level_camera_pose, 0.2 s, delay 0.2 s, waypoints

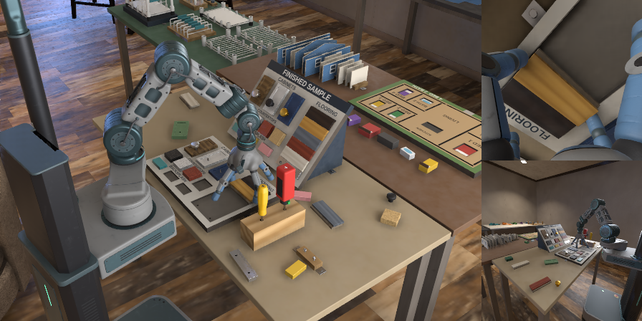R -3 1099 1391, -5 100 -5, -56 1 83, 114, tips 0 -67 157, 110 0 149, 0 66 157, -109 0 150. Base. Camera 1137, -1 58 82, 100 1 0
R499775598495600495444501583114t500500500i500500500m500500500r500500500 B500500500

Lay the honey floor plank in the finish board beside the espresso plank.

R500775598495600496444500583100t500504500m500494500r500500499
